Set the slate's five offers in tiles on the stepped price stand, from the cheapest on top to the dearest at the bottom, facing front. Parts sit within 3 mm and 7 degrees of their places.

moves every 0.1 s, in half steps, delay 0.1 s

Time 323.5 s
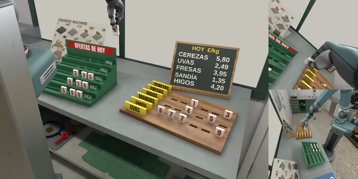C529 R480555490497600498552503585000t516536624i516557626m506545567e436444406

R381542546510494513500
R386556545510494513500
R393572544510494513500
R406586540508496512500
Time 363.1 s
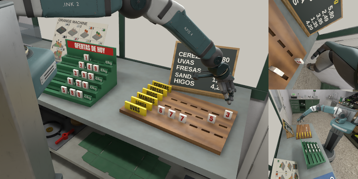C529 R605616432533588467563506578010t515529624i515565625m506544574e500517402

R503528500
hold
hold
hold
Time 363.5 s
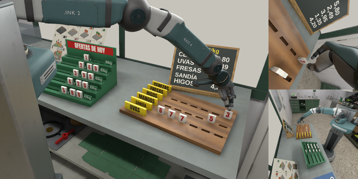C529 R605621432534588467562505578010t515529624i515565625m506544574e501526402

R499500501500500500500
hold
R499508501
R499524501
R500532500
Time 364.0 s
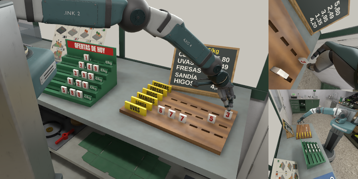C529 R605623432533588467562505578010t515529624i515565625m506544574e501526402

R500532500
R499524499
R499516499i500499500
R500508500t500504500i500495500
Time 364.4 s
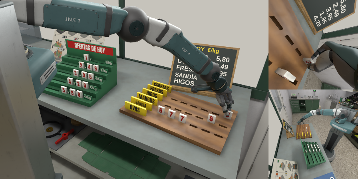C529 R605629432533588467562505578010t515529624i515565625m506544574e500533402

hold
Rt500504500i501495500
Rt500504500i501495500
Rt500504500i501495500
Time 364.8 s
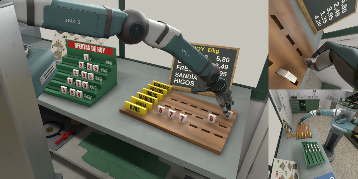C529 R605629432533588467562505578003t515533624i516560625m506544574e500535401

Ri500495500
Rt499500500i500499500
Rt500503499i500496498m500500499
Rt500505498i501495498m500500497
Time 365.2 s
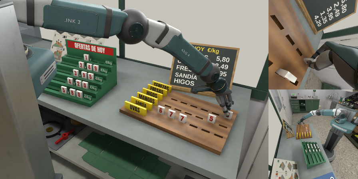C529 R605629432534588467562505578000t515535624i516556626m506544574e500535402

Rt501506498i501494498
R494498503m500500497
R487492510500498500500m500500497
R484490512m500500497
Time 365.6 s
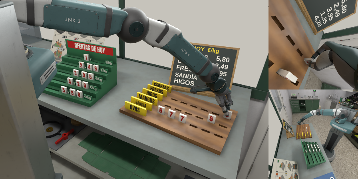C529 R604629432534588467562505578000t515536624i516556625m506544571e500534402

R484494509500498500500t500505499m500500497
R487492507500498500500
R491486505
R491480505
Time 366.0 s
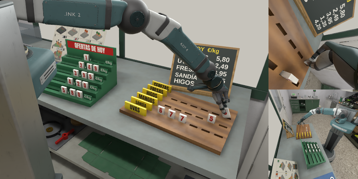C529 R602627434534588468561505579000t515536624i516556625m506544568e500528403

R490472507m500500498
R477460513501498501500
R457450524504500502500
R434444532507500502500
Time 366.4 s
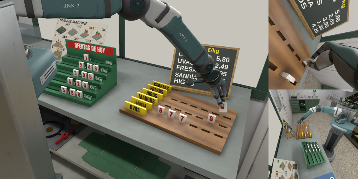C529 R598620437534589469560505580000t515536624i516556625m506544566e500519404

R414444540511502503500
R403450545514502503500
R397456548514502503500
R395462549514502506500
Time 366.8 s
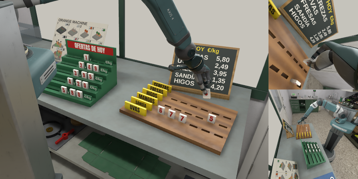C529 R576608447533592478561497579000t515536624i516556625m506544566e492492410

R394466551515502508500
R394470551515500508500
R394472551515500508500
R392474552515498508500
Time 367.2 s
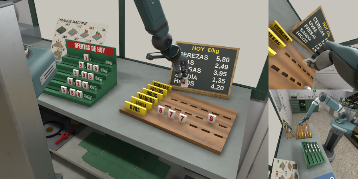C529 R556602457529595487562492578000t515536624i516556625m506544566e484481413

R391476554515498508500
R391478554515498508500
R391480554515496510500
R392482555515496510500
